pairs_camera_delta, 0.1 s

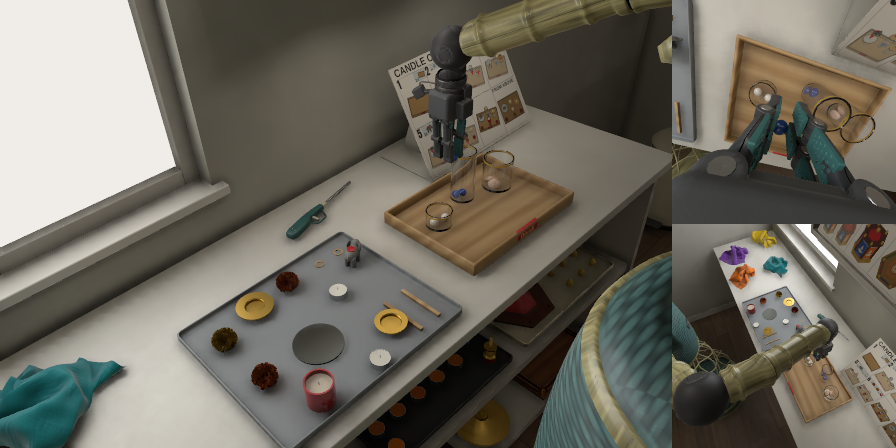R 247 -164 1325, 8 79 60, 75 -44 48, 18. Base. Camera 876, -8 -79 -61

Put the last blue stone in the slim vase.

position x=+21 y=-25 z=+39 rotation rx=+0.6 ry=+0.3 rz=+0.3 grip=-6
